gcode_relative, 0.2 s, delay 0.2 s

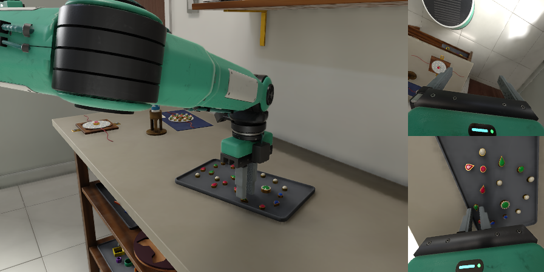R 488 -570 833, 0 0 -100, 100 -7 0, 17. L 427 390 1112, 0 0 -100, 0 100 0, 110. Base. Camera -57 -948 1174, 70 64 -32, 67 -74 0

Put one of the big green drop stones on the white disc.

T1 G91 G1 X0.3 Y1.8 Z-1.0 A0.0 B0.1 C-0.5 S9.2
